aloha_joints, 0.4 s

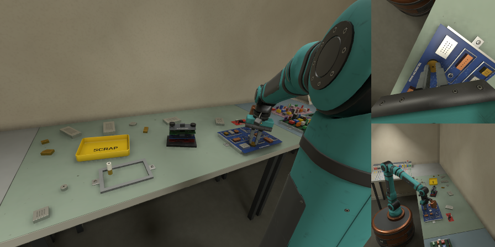R joints 56 -1 114 0 67 2, 374 -462 39, 0 0 -100, 84 54 0, 15. Base. Camera 80 244 436, 67 -60 -44, -64 -77 8
[0.974, -0.018, 1.989, -0.003, 1.170, 0.029, 0.14, 0.000, 0.000, 0.000]

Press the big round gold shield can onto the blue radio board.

[0.933, -0.041, 1.941, -0.003, 1.241, 0.051, 0.30, 0.000, 0.000, 0.000]
